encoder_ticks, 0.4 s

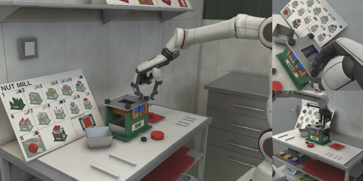R joints 7 4 99 17 60 -74, 632 45 176, 3 2 -100, 81 58 3, 31, tips 22 40 177, 34 92 178, 9 93 178, -14 57 94, -30 56 84. Torso joints 408. Base. Camera -190 907 530, 69 -67 -27, -69 -72 2
2125,2092,3179,2243,2727,1211,31,22,40,177,34,92,178,9,93,178,-14,57,94,-30,56,84,408,0,0,2048

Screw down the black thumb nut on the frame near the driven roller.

2100,2082,3188,2236,2703,1248,31,21,40,177,34,92,178,9,93,178,-14,57,93,-30,55,85,408,0,0,2048
